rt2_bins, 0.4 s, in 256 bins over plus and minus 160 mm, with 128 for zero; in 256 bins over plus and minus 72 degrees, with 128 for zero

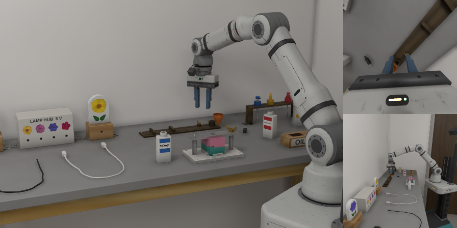R 666 -171 102, -1 0 -100, 96 29 -1, 33. Base. Camera -552 1331 613, 65 -71 -27, -74 -68 -1

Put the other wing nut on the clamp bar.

0 149 116 117 128 127 157 179 128 128 128
